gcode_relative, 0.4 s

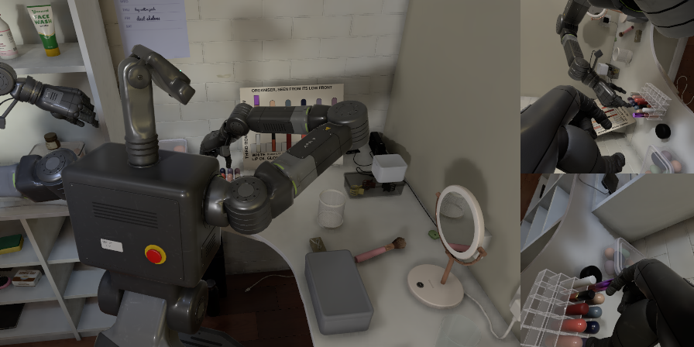R 426 -4 150, 28 -1 -96, 4 100 0, 39, tips 15 10 124, 15 84 126, 6 43 74, -10 40 66, -21 39 60. L 240 283 351, 59 -11 -80, 4 99 -10, 20, tips 15 -22 125, 16 -71 126, 6 -43 74, -10 -40 66, -21 -39 59. Base. Camera -565 -414 862, 79 21 -58, 26 -97 -1

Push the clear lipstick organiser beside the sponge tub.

T1 G91 G1 X-34.5 Y-4.4 Z-44.0 A-0.2 B-11.3 C10.8 S38.9
T2 G91 G1 X-0.3 Y-0.1 Z0.1 A0.0 B0.0 C0.0 S20.1
